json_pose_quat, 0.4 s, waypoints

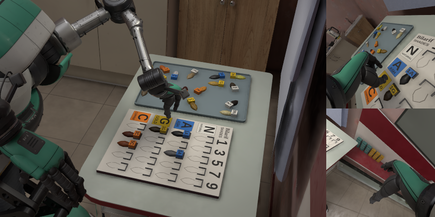R 420 -351 328, 0 0 -100, 100 0 0, 96, tips 15 -12 123, 21 106 124, 4 106 125, -13 107 122, -28 104 102. L 512 262 60, 1 5 -100, -26 -96 -5, 16, tips 15 -25 124, 15 -69 126, 6 -43 71, -10 -41 61, -22 -40 55. Base. Camera 752 -830 950, -19 76 -62, 97 26 2
{"right": {"position": [0.420, -0.351, 0.328], "rotation": [0.001, -0.707, -0.707, 0.000], "gripper": 0.096, "thumb": [0.015, -0.012, 0.123], "index": [0.021, 0.106, 0.124], "middle": [0.004, 0.106, 0.125], "ring": [-0.013, 0.107, 0.122], "little": [-0.028, 0.104, 0.102]}, "left": {"position": [0.512, 0.262, 0.060], "rotation": [0.025, -0.991, 0.130, 0.000], "gripper": 0.016, "thumb": [0.015, -0.025, 0.124], "index": [0.015, -0.069, 0.126], "middle": [0.006, -0.043, 0.071], "ring": [-0.010, -0.041, 0.061], "little": [-0.022, -0.040, 0.055]}, "base": [0.000, 0.000, 0.000]}

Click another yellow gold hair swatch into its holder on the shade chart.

{"right": {"position": [0.420, -0.350, 0.329], "rotation": [0.000, -0.707, -0.707, 0.000]}, "left": {"position": [0.533, 0.363, 0.057], "rotation": [0.023, -0.930, 0.367, -0.003], "middle": [0.006, -0.043, 0.074], "ring": [-0.010, -0.040, 0.066], "little": [-0.021, -0.040, 0.059]}}
